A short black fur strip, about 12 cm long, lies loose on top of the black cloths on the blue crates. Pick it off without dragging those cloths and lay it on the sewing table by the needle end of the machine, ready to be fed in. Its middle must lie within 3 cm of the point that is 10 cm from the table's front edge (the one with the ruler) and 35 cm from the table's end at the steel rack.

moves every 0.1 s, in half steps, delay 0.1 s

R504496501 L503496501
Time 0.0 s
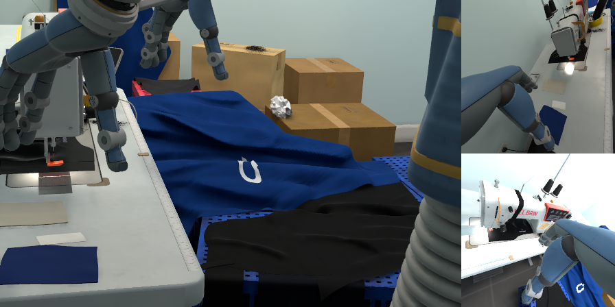C518 R478585650500600500414500551154t526483696i537667699m507668700r478668694e576442678 L444588514500600500586500449153t526517696i537333698m507332700r478331694e511420495

Ri499500500m500497500
Ri496500500m500469498r500484502
Ri493500499m501430477r500434490 L504496501
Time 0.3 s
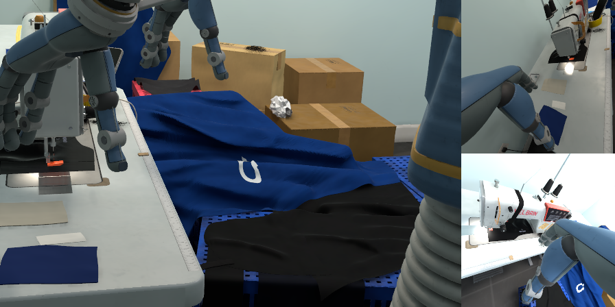C518 R478585650500600500414500551154t526483696i537667699m507667700r478668694e576442678 L444588514500600500586500448153t526517696i537333698m507332700r478331694e511420495

Ri491500499m503414440r502406454
Rm503437432r504419417
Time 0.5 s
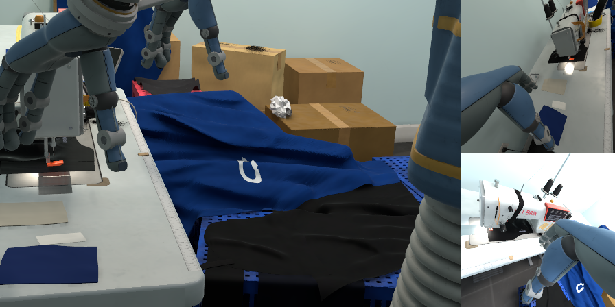C518 R478585650500600500414500552132t526483696i532666698m507615688r478624692e576442678 L444588514500600500586500449153t526517696i537333698m507332700r478331694e511420495

R503498501m503473451r504462425
hold
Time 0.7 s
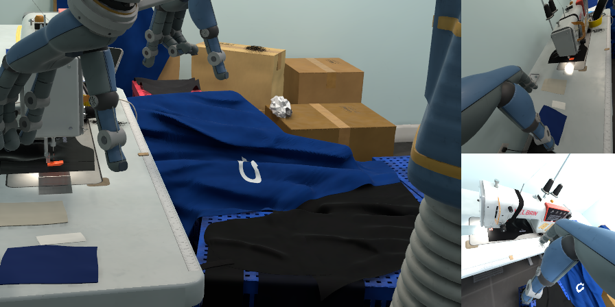C518 R478585650500600500414500552114t526482696i528667697m509577645r480572649e576442678 L444588514500600500586500449153t526517696i537333698m507332700r478331694e511420495

Rm500498490r500500488
Rm500499493
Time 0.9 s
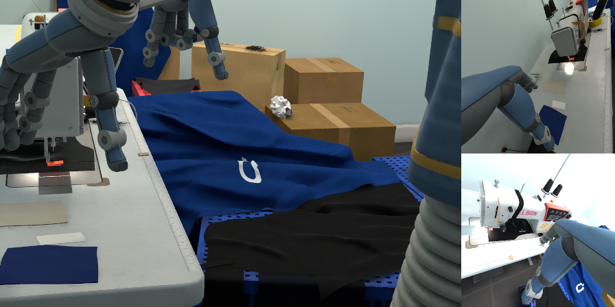C518 R478585650500600500414500551111t526482696i527667697m511571626r482565608e576442678 L444588514500600500586500449153t526517696i537333698m507332700r478331694e511420495

R504498505t500504501i500488502
R509510520501498502500t500512502i500481502m500500498
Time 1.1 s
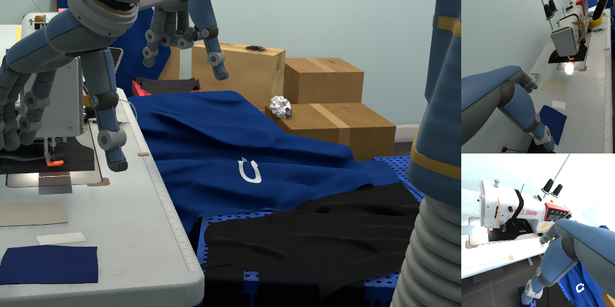C518 R478585650500600500414500551110t526482696i527667697m510570622r481564607e576442678 L444588514500600500586500449153t526517696i537333698m507332700r478331694e511420495

R514526540503494501500i500483501
R521546565504490501500t500514500i500487500
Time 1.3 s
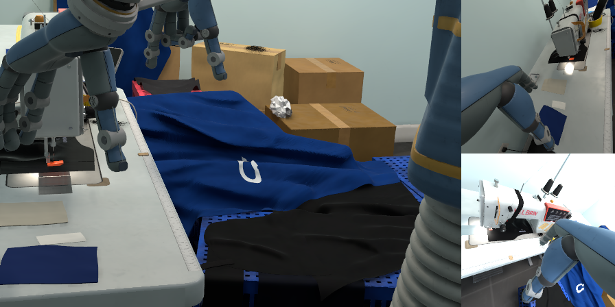C518 R478585650500600500414500551099t527487698i527655700m511570620r481564607e576442679 L444588514500600500586500449153t526517696i537333698m507332700r478331694e511420495

R524560580508486499500t500511500i500487500
R529574594511482500500t500511499i500486500
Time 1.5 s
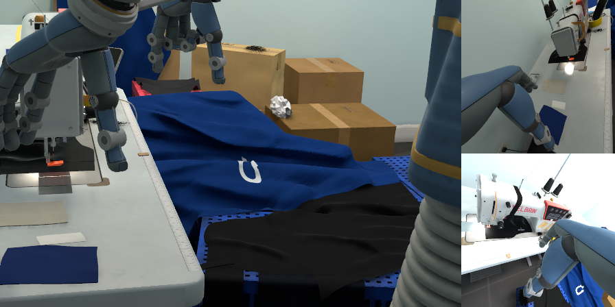C518 R479589655500600502413499549087t527495698i527646699m510570620r481564607e576444681 L444588514500600500586500449153t526517696i537333698m507332700r478331694e511420495

R530584597513478502500t500512500i500487500
R530592597513476502500t500512500i500487500e500578566
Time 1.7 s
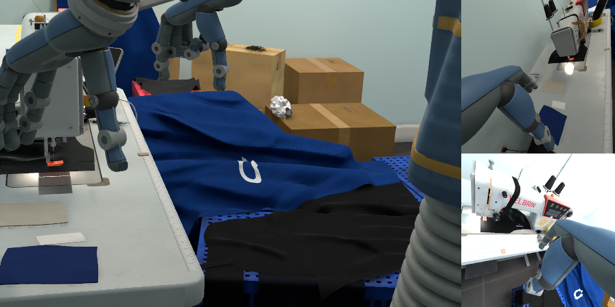C518 R481595663500600505410498544075t527503698i527637700m510570620r481564607e576447685 L444588514500600500586500449153t526517696i537333698m507332700r478331694e511420495

R529596594515474501500t500512500i500488500e503584567
R528598592515472501500t500511500i500488500
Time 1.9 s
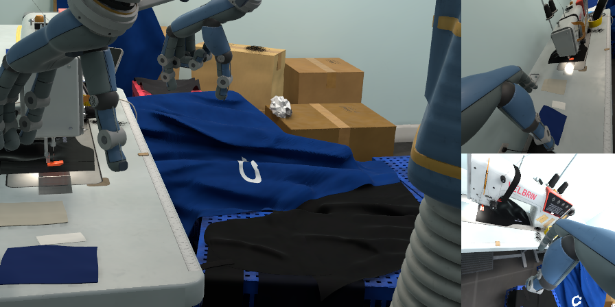C518 R483603672500600509407496537063t527511698i527629700m510570620r481564607e577453691 L444588514500600500586500449153t526517696i537333698m507332700r478331694e511420495

R529602587518470502500t500511500i500489500
R528606584518468502500t500511500i500489500
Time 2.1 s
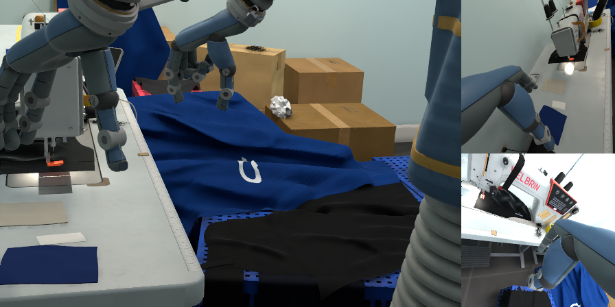C518 R485612680499599513404495529052t527518698i527622700m510570620r481564607e578460697 L444588514500600500586500449153t526517696i537333698m507332700r478331694e511420495

R528610579518468502500t500510500i501490500e512610557
R527612575520466502500t500510500i500496500e515616554
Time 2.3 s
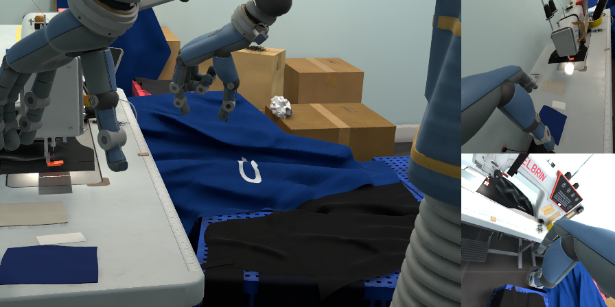C518 R487621688497598518402494519042t527524698i527615700m510570620r481564607e578467702 L444588514500600500586500449153t526517696i537333698m507332700r478331694e511420495

R525616572520466502500t500511500i500496500
R524618568518466504500t500501500i499500500
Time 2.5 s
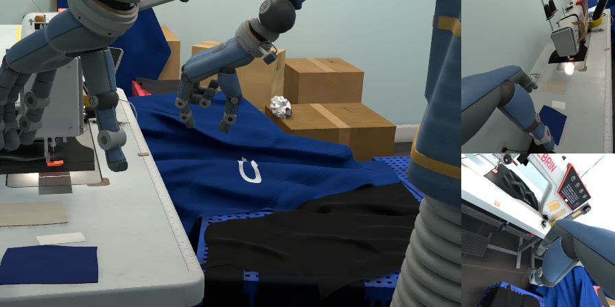C518 R489631695496597523401494509034t527530698i528611700m510570620r481564607e580476707 L444588514500600500586500449153t526517696i537333698m507332700r478331694e511420495

R523620566518468504500t500507499i501490499m500500498r500500498
R523622564518468504500t500504500i500499500m500501500r500500499
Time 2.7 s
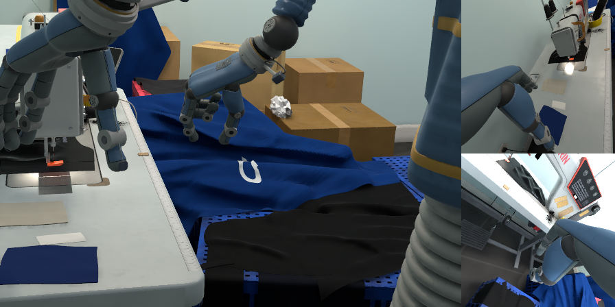C518 R491644702492595530400493495030t527534698i528610700m510570620r481564607e582491713 L444588514500600500586500449153t526517696i537333698m507332700r478331694e511420495

R521624560518468502500e533636527
R520624557516470503500t500503500m500500501r500500501
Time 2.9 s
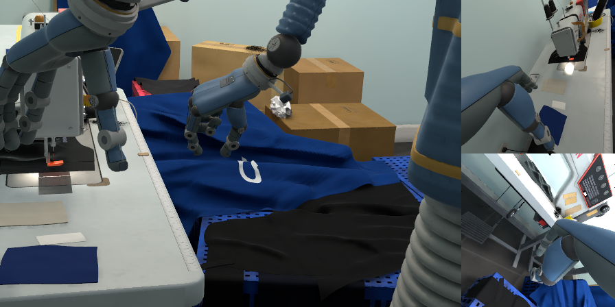C518 R493652707490594533401494487024t527538698i528605699m511570619r481564606e583496714 L444588514500600500586500449153t526517696i537333698m507332700r478331694e511420495

R519626553516470503500t500509498i501490498m500500498r500500498
R518628551515472505500t500502500i499500500m500499500r500500501
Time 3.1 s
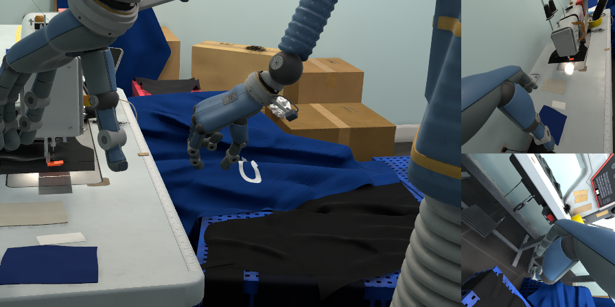C518 R494663712487592537403495477024t527539698i528608700m511570620r481564606e586507716 L444588514500600500586500449153t526517696i537333698m507332700r478331694e511420495

R517628547515474505500t500506499i500494499m500500498r500500498
R518622545513478506500t500497501i499506501m500500502r500500501
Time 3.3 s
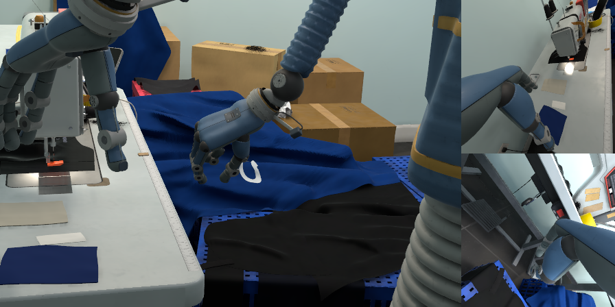C518 R495677718483590540406497467017t527544697i528604699m511570619r481564606e591525716 L444588514500600500586500449153t526517696i537333698m507332700r478331694e511420495

R515614537510482505500r500500501e563658475
R513596531508486506500e561644468
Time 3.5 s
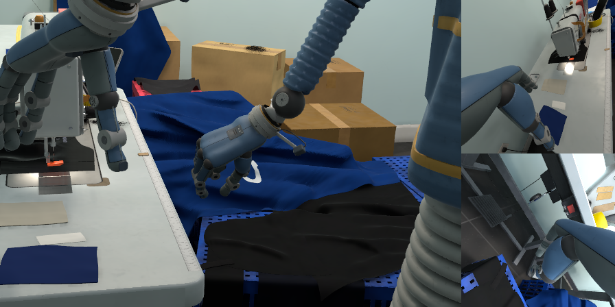C518 R496686720481589542408498462016t527545697i528604699m511570618r481564605e593531715 L444588514500600500586500449153t526517696i537333698m507332700r478331694e511421495

R514578527506490504500e553622464
R511546519e537582472
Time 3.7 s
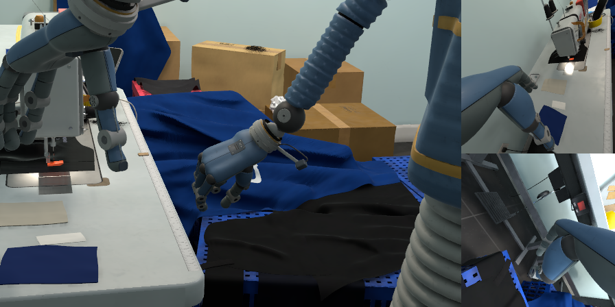C518 R497695723478588543410499457021t527542698i528608700m511570620r481564606e598543713 L444588514500600500586500449153t526517696i537333698m507332700r478331694e511420495

Re522546484
R503498503501500504500
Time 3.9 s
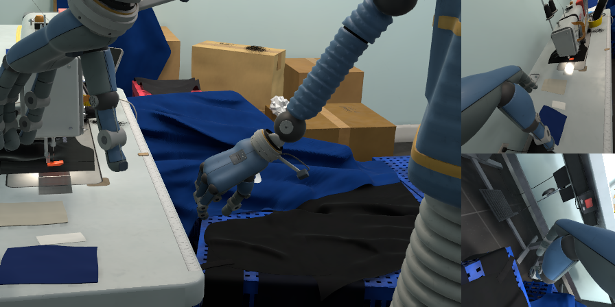C518 R498701725477587543411499455021t527542698i528608700m511570620r481564607e601551710 L444588514500600500586500449153t526517696i537333698m507332700r478331694e511421495

hold
R502494495
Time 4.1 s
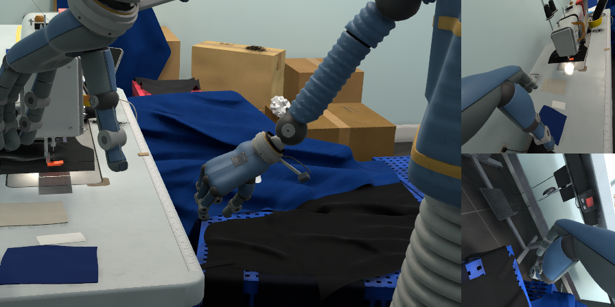C518 R498702726476587544411498455021t527542698i528608700m511570620r481564607e602552710 L444588514500600500586500449153t526517696i537333698m507332700r478331694e511421495

hold
hold
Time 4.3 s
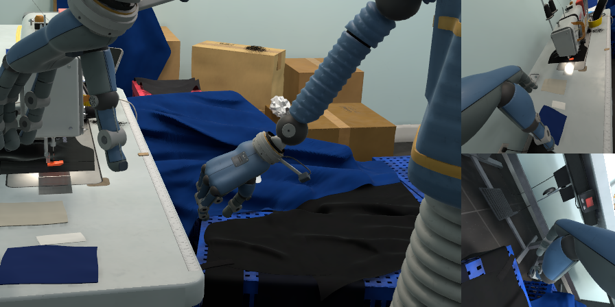C518 R498702726476587544411498455021t527542698i528608700m511570620r481564607e603552710 L444588514500600500586500449153t526517696i537333698m507332700r478331694e511421495

hold
R502498499
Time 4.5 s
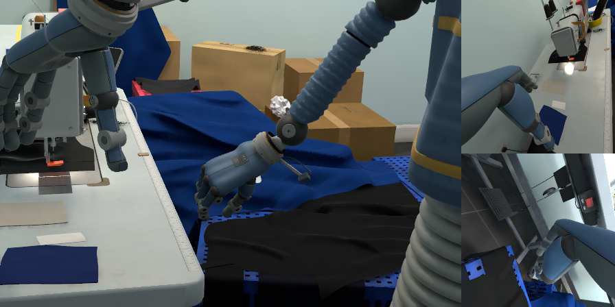C518 R498702726476587544411498455021t527542698i528608700m511570620r481564607e602552710 L444588514500600500586500449153t526517696i537333698m507332700r478331694e511421495

R502504499e501520491 L503494501e500510500
R503512497e501528491 Le505512496
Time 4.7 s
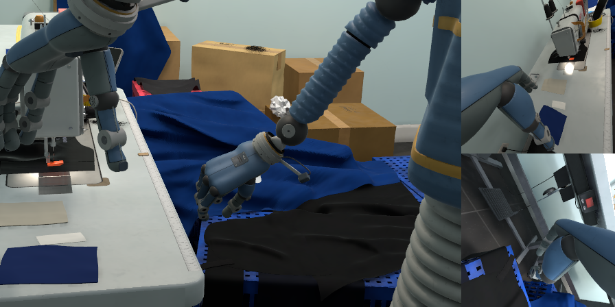C518 R498702726476587544411498454021t527542698i528608700m511570620r481564607e602552710 L444588514500600500586500449153t526517696i537333698m507332700r478331694e511421495

R503518497e500534494 Le513514489
R503524497e500538494 Le518516485
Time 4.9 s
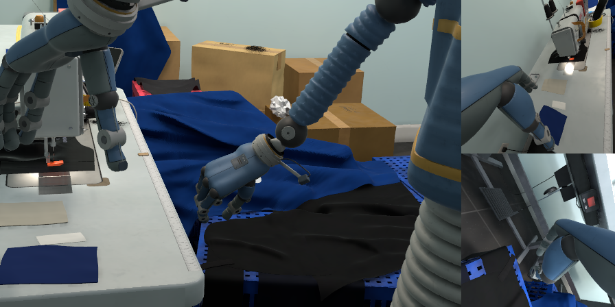C518 R498704726476587544411498454021t527542698i528608700m511570620r481564607e603554710 L444588514500600500586500449153t526517696i537333698m507332700r478331694e512421494

R502530499e499546492 Le522520479
R503536497e499550492 Le527522475
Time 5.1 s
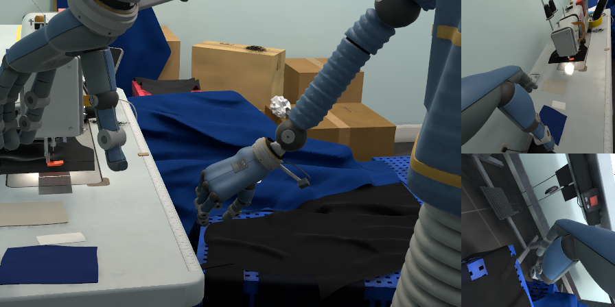C518 R498707726476587544411498455021t527542698i528608700m511570620r481564607e603558710 L444587514500600500586500449153t526517696i537333698m507332700r478331694e515422493

R503540497e499556492 Le532526470
R503544497e499558492 Le534528465
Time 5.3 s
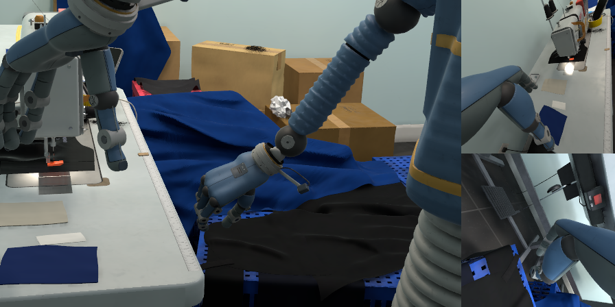C518 R498710726476587544411498455021t527542698i528608700m511570620r481564607e603560710 L444587514500600500586500449153t526517696i537333698m507332700r478331694e516423492

R502546499e499562492 Le536532459
R502546499e499562492 Le537536455
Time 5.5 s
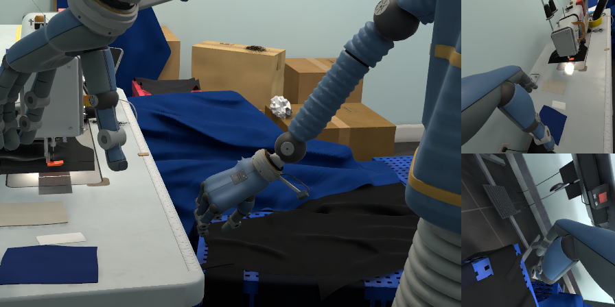C518 R498715726476587544411498455021t527542698i528608700m511570620r481564607e603564710 L444587514500600500586500449153t526517696i537333698m507332700r478331694e520424489

R501546497e499560492 L504496501e538538452
R503544497e498558494 Le536540458
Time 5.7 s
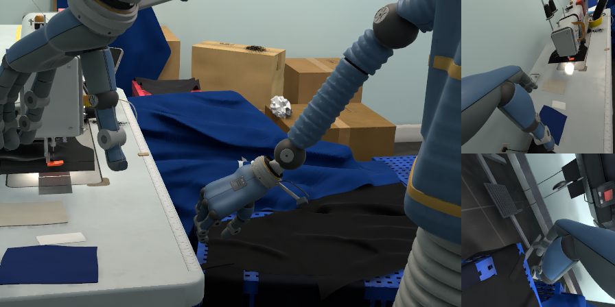C518 R498719726476587544411498455021t527542698i528608700m511570620r481564607e603569710 L444587514500600500586500449153t526517696i537333698m507332700r478331694e524427485

R503542497e499554496 Le531536479
R504536499e499550496 Le520528508
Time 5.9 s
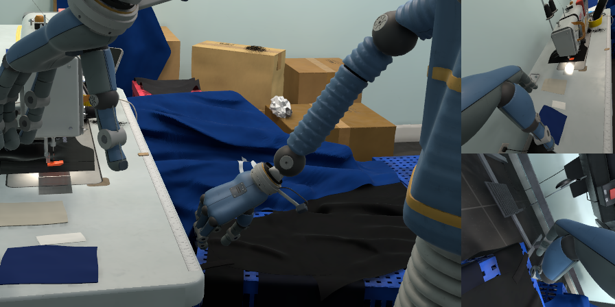C518 R498724726476587544411498455021t527542698i528608700m511570620r481564607e603573710 L444587514500600500586500449153t526517696i537333698m507332700r478331694e528429481

R502532499e500546494 L503498503e510520533
R502526499e500540494 Le500514547
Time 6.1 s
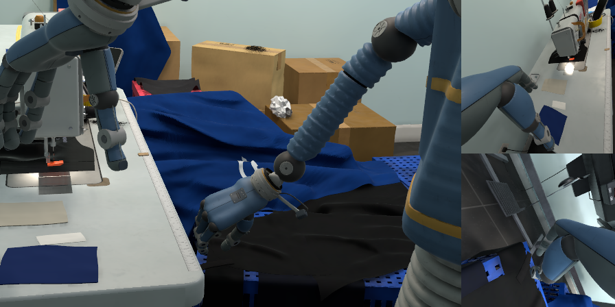C518 R498728726476587544411498455021t527542698i528608700m511570620r481564607e603579710 L444587514500600500586500449153t526517696i537333698m507332700r478331694e533432481

R502520499e499534492 Le495512546
R503512497e499526492 Le493510539
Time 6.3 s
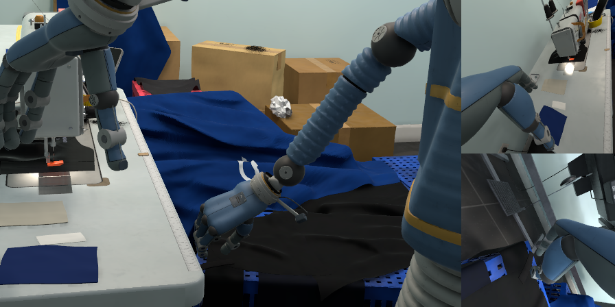C518 R498730726476587544411498455021t527542698i528608700m511570620r481564607e603580710 L444587515500600500586500449153t526517696i537333698m507332700r478331694e533433483

R501504497e499518492
hold
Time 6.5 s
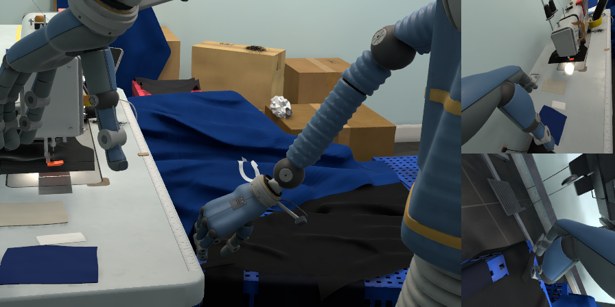C518 R498731726476587544411498455021t527542698i528608700m511570620r481564607e603582710 L444587515500600500586500449153t526517696i537333698m507332700r478331694e534433485

hold
hold
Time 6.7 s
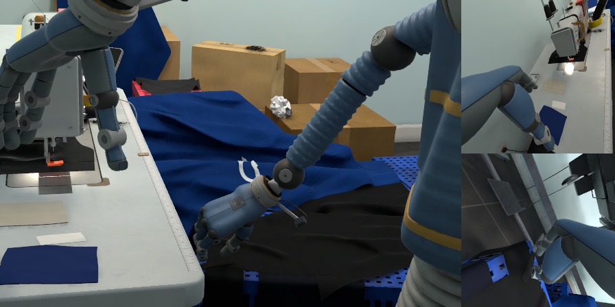C518 R497732726476587544411498455021t527542698i528608700m511570620r481564607e603582710 L444587514500600500586500449153t526517696i537333698m507332700r478331694e534433486

hold
R503498501
R503500503
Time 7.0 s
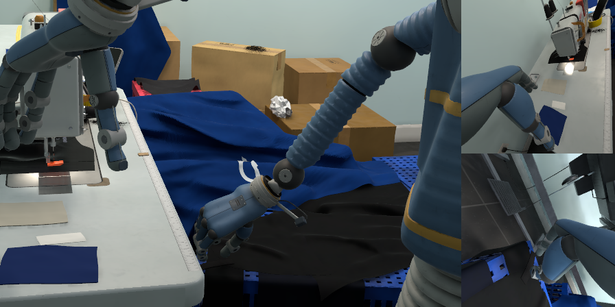C518 R498732726476587544411498455021t527542698i528608700m511570620r481564607e603583710 L444587514500600500586500449153t526517696i537333698m507332700r478331694e534433486

R503504508
R503504508
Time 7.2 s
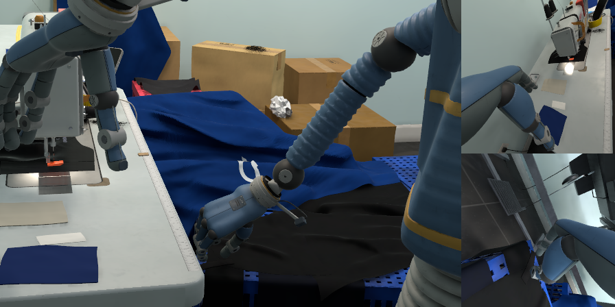C518 R498732726476587544411498455021t527542698i528608700m511570620r481564607e603583710 L444587515500600500586500449153t526517696i537333698m507332700r478331694e534433486

R503504509
R505504507
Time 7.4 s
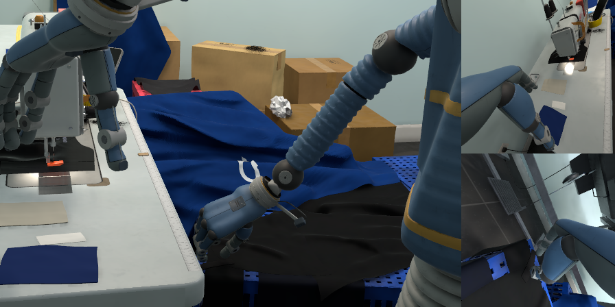C518 R497733727476587544411498454021t527542698i528608700m511570620r481564607e603585709 L444587515500600500586500449153t526517696i537333698m507332700r478331694e534433486

R505504507
R505506502
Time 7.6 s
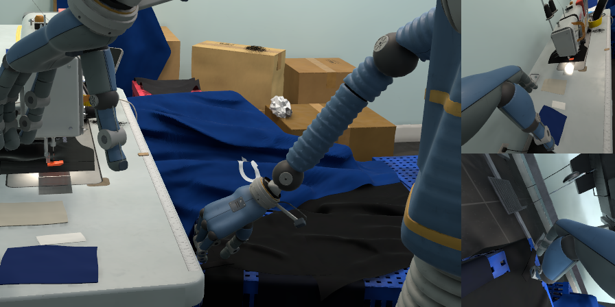C518 R498734729476587544411498454021t527542698i528608700m511570620r481564607e604587708 L444587515500600500586500449153t526517696i537333698m507332700r478331694e534433486

R504506501
R506508498
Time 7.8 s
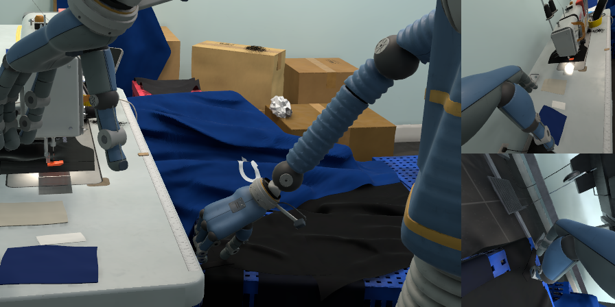C518 R498735729476587544411498454021t527542698i528608700m511570620r481564607e605587708 L444587514500600500586500449153t526517696i537333698m507332700r478331694e534433486

R504506499
R504506499
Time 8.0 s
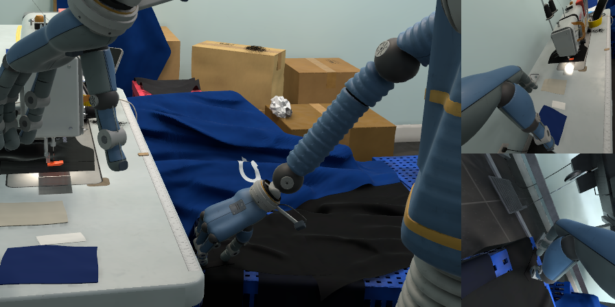C518 R498736729476587544411498454021t527542698i528608700m511570620r481564607e605589706 L444587514500600500586500449153t526517696i537333698m507332700r478331694e534433486

R503508497
R505494496t500499500
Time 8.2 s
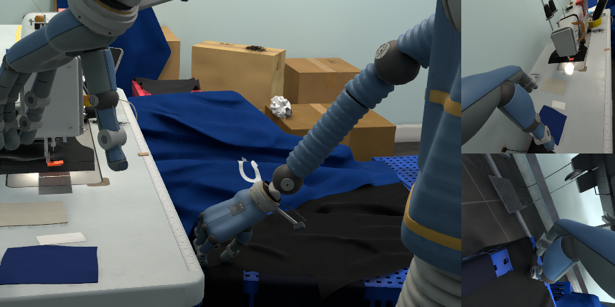C518 R497737729476587544411498455021t525542698i528608700m511570620r481564607e604591705 L444587514500600500586500449153t526517696i537333698m507332700r478331694e534433486

Rt501499501
hold
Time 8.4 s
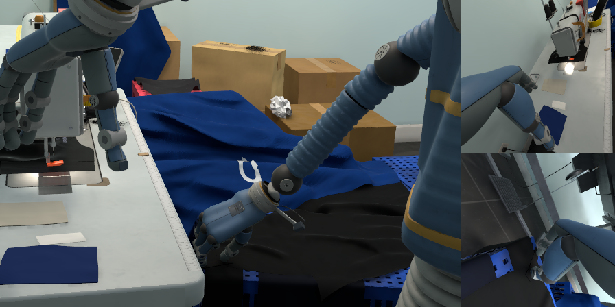C518 R497737729476587544411499455022t525541697i528608700m511570620r481564607e604591704 L444587514500600500586500449153t526517696i537333698m507332700r478331694e534433486

Rt502499501
hold
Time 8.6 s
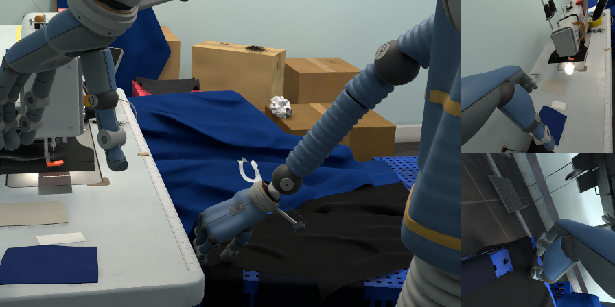C518 R497737729476587544411499455022t525542698i528608700m511570620r481564607e605590705 L444587515500600500586500449153t526517696i537333698m507332700r478331694e534433486

hold
R507496495
